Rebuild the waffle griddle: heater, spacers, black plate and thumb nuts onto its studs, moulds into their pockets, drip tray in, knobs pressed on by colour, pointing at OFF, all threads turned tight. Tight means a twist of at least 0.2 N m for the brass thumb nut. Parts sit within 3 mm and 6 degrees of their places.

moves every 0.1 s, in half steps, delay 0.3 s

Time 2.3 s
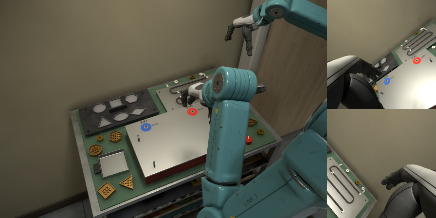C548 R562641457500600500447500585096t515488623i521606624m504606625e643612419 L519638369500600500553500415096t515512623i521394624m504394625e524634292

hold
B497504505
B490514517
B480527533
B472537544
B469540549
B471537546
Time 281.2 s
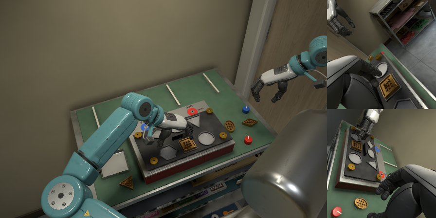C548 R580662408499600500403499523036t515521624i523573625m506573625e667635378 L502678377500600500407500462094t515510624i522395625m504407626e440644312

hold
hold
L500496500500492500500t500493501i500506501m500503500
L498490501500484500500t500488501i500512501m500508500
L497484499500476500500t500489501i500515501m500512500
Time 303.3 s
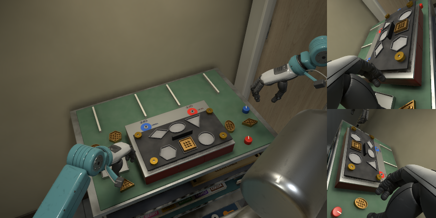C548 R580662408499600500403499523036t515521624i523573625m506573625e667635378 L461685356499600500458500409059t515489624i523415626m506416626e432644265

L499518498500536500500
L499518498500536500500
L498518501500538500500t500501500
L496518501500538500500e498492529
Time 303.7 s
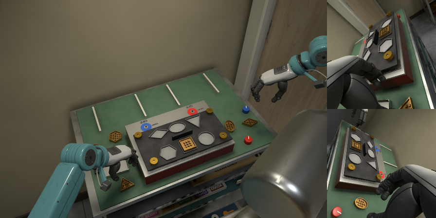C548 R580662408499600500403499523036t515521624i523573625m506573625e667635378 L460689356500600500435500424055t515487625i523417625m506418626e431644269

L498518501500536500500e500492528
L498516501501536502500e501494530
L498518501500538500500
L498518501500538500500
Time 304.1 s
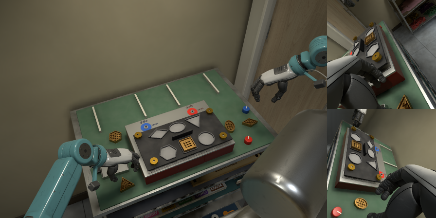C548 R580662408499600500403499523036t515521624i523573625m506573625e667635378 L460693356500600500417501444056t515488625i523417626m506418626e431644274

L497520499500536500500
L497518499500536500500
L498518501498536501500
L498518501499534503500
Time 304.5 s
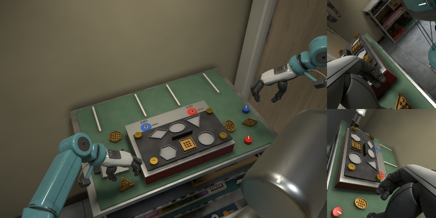C548 R580662408500600500403499523036t515521624i523573625m506573625e667635378 L460697356500600501405501468056t515488625i523417626m506418626e431643280

L498518501501532502500
L500522500500522500500e503500520
L500524500500510500500e502498512
L498516501e500504506
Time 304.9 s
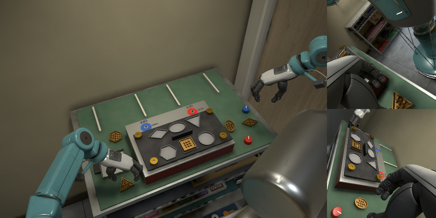C548 R580662408500600500403499523036t515521624i523573625m506573625e667635378 L459700356500600500400500494056t515488625i523417626m506418626e432644288

Le500500500
L500502500
hold
L500502500t500497500i500502500m500503500
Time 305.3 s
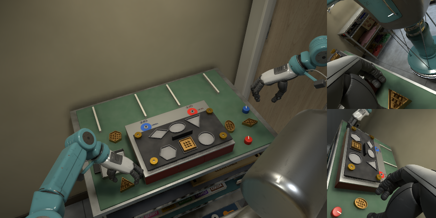C548 R580662408499600500403499523036t515521624i523573625m506573625e667635378 L459704356500600500400500501056t515488625i523417626m506418626e432644291

L500514500t500495500i500504500m500505500
L500528500500502500500m500505500
L502532499t500496500i500505500m500505500
L502526499t500496500i500505500m500505500
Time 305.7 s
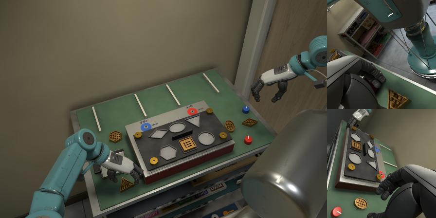C548 R580662408499600500403499523036t515521624i523573625m506573625e667635378 L459705356500600500400500501054t515487625i523418626m506419626e432644291

L500516500t500496500i500506500m500505500
L500510500t500496500i500506500m500505500
L500504500t500496500i500506500m500505500
Lt500496500i500507500m500505500
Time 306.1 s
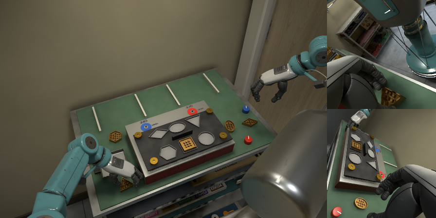C548 R580662408499600500403499523036t515521624i523573625m506573625e667635378 L459711356500600500400500502042t515482625i523424626m506425626e432646292

Lt500501500i500502500m500506500
Lm500506500
Lm500506499
Lm500507499
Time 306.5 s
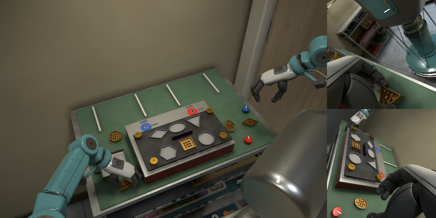C548 R580662408499600500403499523036t515521624i523573625m506573625e667635378 L459711356500600500400500502034t515480625i524430626m506430626e432647292

Lt500496499i500503499m500502499
Lt500491499i500505499m500502499
Lt501487498i500507498m500503498
Li499506499
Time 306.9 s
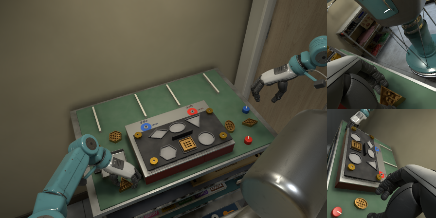C548 R580662408499600500403499523036t515521624i523573625m506573625e667635378 L459711356500600500400500502035t515482625i524430626m506435626e432647292

Lt500492498i499504499
Lt500492499
hold
L500496500i499504499
L500480500
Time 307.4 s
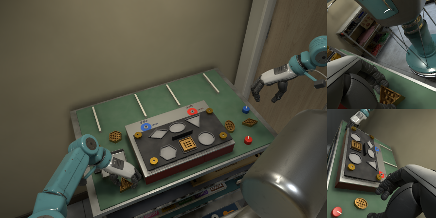C548 R580662408499600500403499523036t515521624i523573625m506573625e667635378 L459711356500600500400500502031t515480624i524432625m506434625e432647292

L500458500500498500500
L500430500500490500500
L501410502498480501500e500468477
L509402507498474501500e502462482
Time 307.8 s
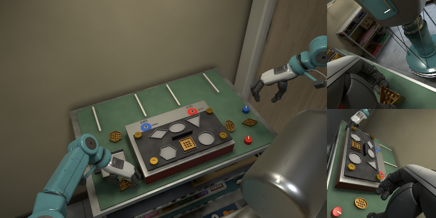C548 R580662408499600500403499523036t515521624i523573625m506573625e667635378 L459710356500600500400500502032t515480625i524432625m506435625e432647291

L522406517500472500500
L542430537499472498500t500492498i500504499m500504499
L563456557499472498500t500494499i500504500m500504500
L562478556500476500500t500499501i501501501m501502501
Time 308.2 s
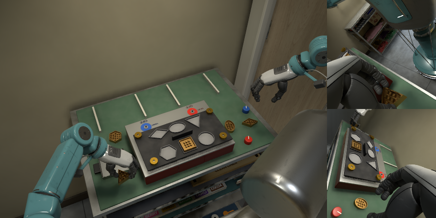C548 R580662408499600500403499523036t515521624i523573625m506573625e667635378 L460693356500600500401500489026t515476624i524434625m506437625e432641288

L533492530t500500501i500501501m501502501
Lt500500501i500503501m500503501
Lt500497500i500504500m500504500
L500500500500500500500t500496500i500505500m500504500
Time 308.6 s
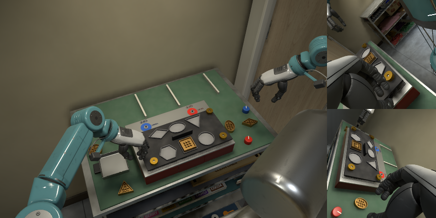C548 R580662408500600500403499523036t515521624i523573625m506573625e667635378 L471682366500600499405500470014t515469623i524438625m506441624e434636293

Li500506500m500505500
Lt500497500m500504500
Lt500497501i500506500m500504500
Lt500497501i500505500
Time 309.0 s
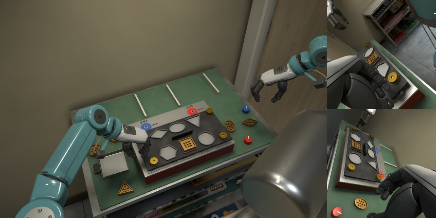C548 R580662408499600500403499523036t515521624i523573625m506573625e667635378 L472682367500600500405500469010t515468624i524441625m506444625e434636294

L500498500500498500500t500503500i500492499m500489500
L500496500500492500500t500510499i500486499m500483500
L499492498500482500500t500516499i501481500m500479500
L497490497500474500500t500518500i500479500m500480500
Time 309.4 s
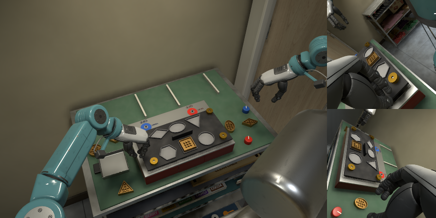C548 R580662408499600500403499523036t515521624i523573625m506573625e667635378 L472682367500600500405500469001t516464625i524447626m507449625e434635294

L494490496500468500500t500517500i500482500m500484500
L493494494500466500500
L492500490500464500500
L489506489500464500500
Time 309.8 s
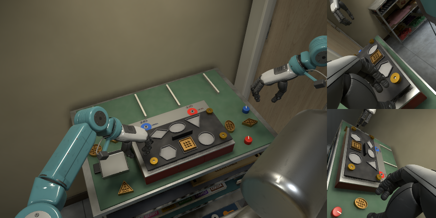C548 R580662408499600500403499523036t515521624i523573625m506573625e667635378 L471680367500600499409499458034t515478624i524430626m507428625e434635291

L488510485502464499500
L485516484502464499500e496508456
L483520483500464500500e498508460
L482524481500464500500e498514462
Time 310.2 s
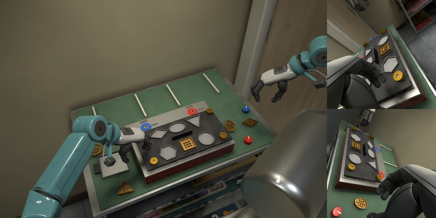C548 R580662408499600500403499523036t515521624i523573625m506573625e667635378 L470680365500600499423499436056t515489624i524418625m507418625e433636284

L482526481500464500500e498518462
L483524483500464500500
L483524483500464500500
L482528481500464500500
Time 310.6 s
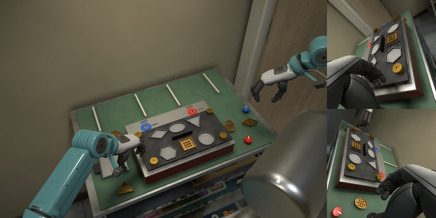C548 R580662408499600500403499523036t515521624i523573625m506573625e667635378 L466684362500600500443500418056t515489624i524418625m507418625e432638275

L481528479500464500500
L482528481500464500500
L485528484500464500500
L487528488500464500500
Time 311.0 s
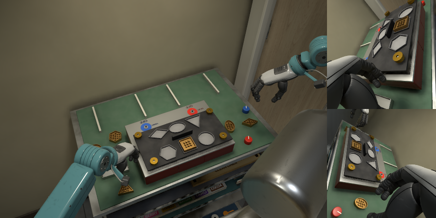C548 R580662408499600500403499523036t515521624i523573625m506573625e667635378 L463689358500600500466500406056t515489624i524418625m507418625e432643267

L489526489500464500500
L492524490500464500500
L495522493500464500500
L497520497500466500500
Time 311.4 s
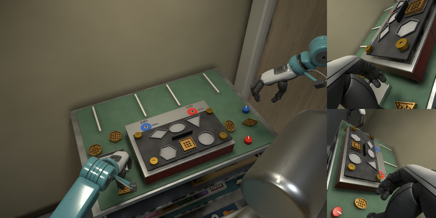C548 R580662408499600500403499523036t515521624i523573625m506573625e667635378 L459695354500600500492500400056t515489624i524418625m507418625e432647262

L497522499500472500500
L500528500500484500500
L502524499
L500514500
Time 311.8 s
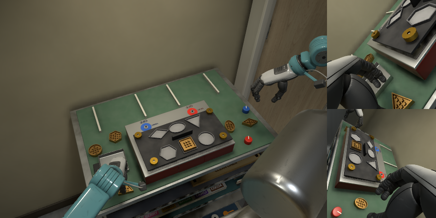C548 R580662408499600500403499523036t515521624i523573625m506573625e667635378 L458700353500600500518500402056t515489624i524418625m507418625e432648262

hold
hold
hold
L502514499t500494500i500505500m500505500
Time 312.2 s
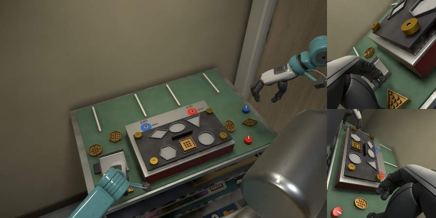C548 R580662408499600500403499523036t515521624i523573625m506573625e667635378 L458705353500600500525500403056t515489624i524418625m507418625e432648263

L502528499500498500500
L502532499t500494500i500505500m500505500
L500526500t500496500i500505500m500505500
L500516500t500496500i500505500m500505500
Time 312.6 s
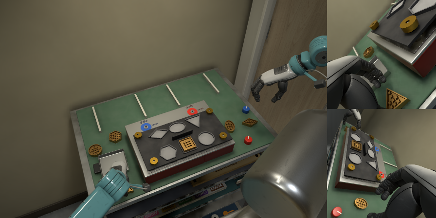C548 R580662408499600500403499523036t515521624i523573625m506573625e667635378 L458707353500600500525500403052t516487624i524420625m507420625e432648264

L500508500i500505500m500505500
Lt499497500i500505500m500505500
Lt499497500i500505500m500505500
Lt500497500i500505500m500505500
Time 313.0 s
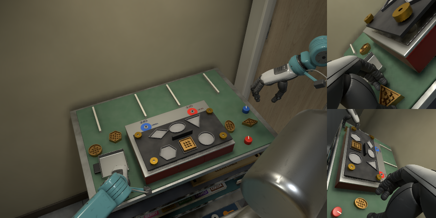C548 R580662408499600500403499523036t515521624i523573625m506573625e667635378 L458711353500600500526500403040t516481624i524426625m507426625e432649265

Lt500501500i500505500m500499500
Li500505500m500499500
Li499506500
Li499506500
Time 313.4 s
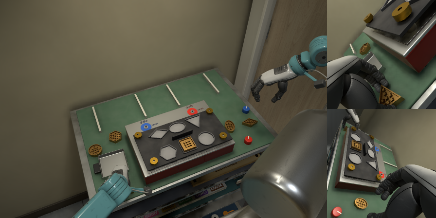C548 R580662408499600500403499523036t515521624i523573625m506573625e667635378 L458711353500600500526500403035t515480624i524431625m507431625e432649265

Li499506500
Li500507499
Li500508499
Li500508499
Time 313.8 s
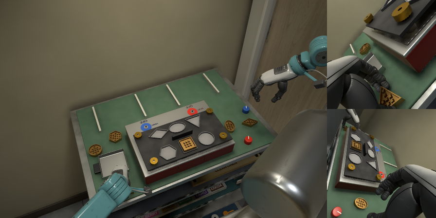C548 R580662408499600500403499523036t515521624i523573625m506573625e667635378 L458711353500600500526500403035t515482624i524435626m506430625e432649265

Li499507499
Li499508499
Lt501494500i499496500m500498500
Lt501499500i500480499m500492500
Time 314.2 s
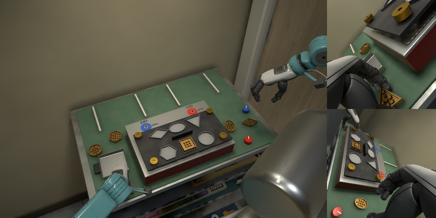C548 R580662408499600500403499523036t515521624i523573625m506573625e667635378 L458711353500600500526500403034t515483624i525440626m506430625e432649265

Lt501505500i498468497m500485499
Lt501507500i497472495m500485499
Lt500506500i499489499m500494500
Li500502501
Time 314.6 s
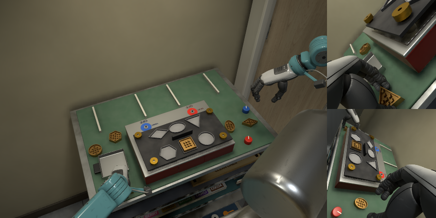C548 R580662408499600500403499523036t515521624i523573625m506573625e667635378 L458711353500600500526500403035t515482624i525436626m506427625e432649265

L500498500i501506502m500503500
L500486500i501505501m500502500
L498472501
L498468501
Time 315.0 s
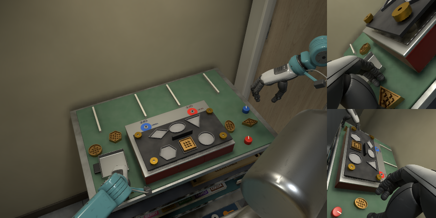C548 R580662408499600500403499523036t515521624i523573625m506573625e667635378 L458711353500600500526500403059t515489624i523414625m506416625e432649265

L500472500
L500482500
hold
hold
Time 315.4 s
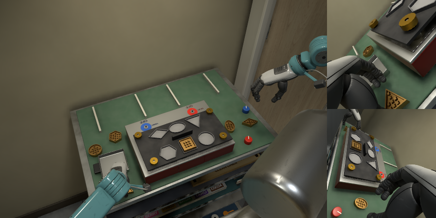C548 R580662408499600500403499523036t515521624i523573625m506573625e667635378 L458706353500600500526500403057t515489624i524418625m506417625e432649264

hold
L500492500
L499484498
L500486496
hold
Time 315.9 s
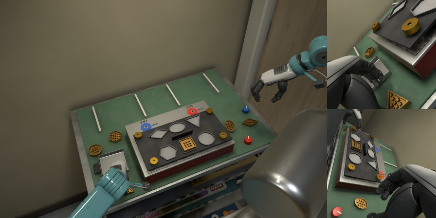C548 R580662408499600500403499523036t515521624i523573625m506573625e667635378 L458704353500600500526500403057t515489624i524418625m506417625e432648264

L501508497
L499516498
L499514498499500498500
L500506500
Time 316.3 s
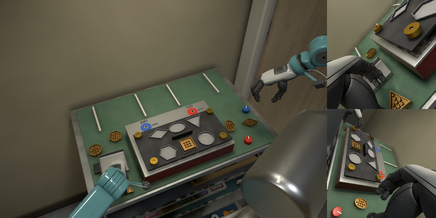C548 R580662408499600500403499523036t515521624i523573625m506573625e667635378 L458702352500600500526500403057t515489624i524418625m506417625e432648263

hold
hold
L500516500501500502500t500497500i500503500m500503500
L500530500t500495500i500505500m500505500
L500532500i500505500
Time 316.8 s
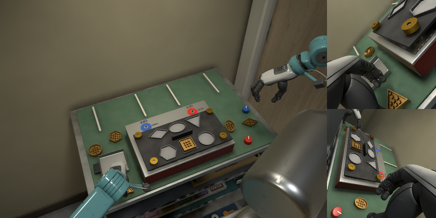C548 R580662408499600500403499523036t515521624i523573625m506573625e667635378 L458705352501600500526500403057t515489624i524418625m506417625e432649263

L500526500t500496500i500505500m500505500
L500516500t500496500i500505500m500505500
L500508500t500496500i500505500m500505500
Lt500496500i500505500m500505500
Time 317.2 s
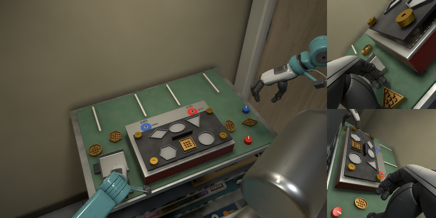C548 R580662408499600500403499523036t515521624i523573625m506573625e667635378 L458709352500600500526500403049t515485624i524422625m506421625e432650263

Lt500496500i500505500m500505500
Lt500496500i500505500m500505500
Lt500496500i500505500m500505500
Lt500501500i500505500m500499500
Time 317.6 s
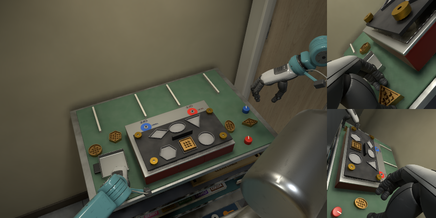C548 R580662408499600500403499523036t515521624i523573625m506573625e667635378 L458712352500600500526500403039t515481624i524428625m506427625e432650264

Li499505500
Li499506500
Li499506500
Lt500497500i500501500m500501500
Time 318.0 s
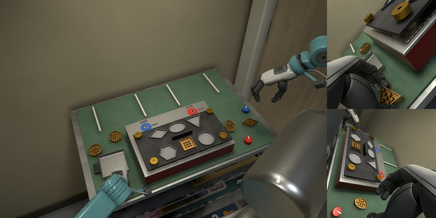C548 R580662408499600500403499523036t515521624i523573625m506573625e667635378 L458712352500600500526500403034t515480625i524432626m506431626e432650264

Lt501490499i500503499m500504499
Lt501483497i499505498m500507498
Lt501483497i499507498m500507498
Lt501488498m500505499
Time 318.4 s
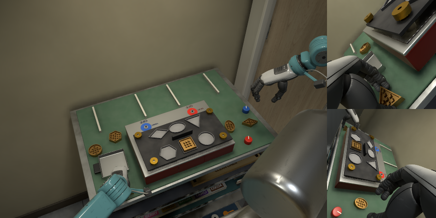C548 R580662408499600500403499523036t515521624i523573625m506573625e667635378 L458711352500600500526500403035t515482625i524436626m506429625e432650264

hold
hold
Lt501494499i499503499m500503499
Lt500499500i500499500m500500499
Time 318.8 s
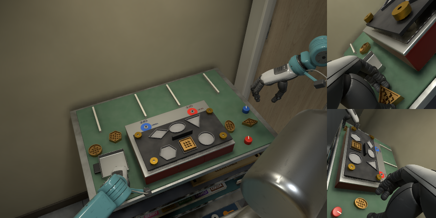C548 R580662408499600500403499523036t515521624i523573625m506573625e667635378 L458712352500600500526500403031t515478624i524435626m506430625e432650264

L500498500t500501500m500499500
L500496500
L501490502
L502484506t500499500
L502486506
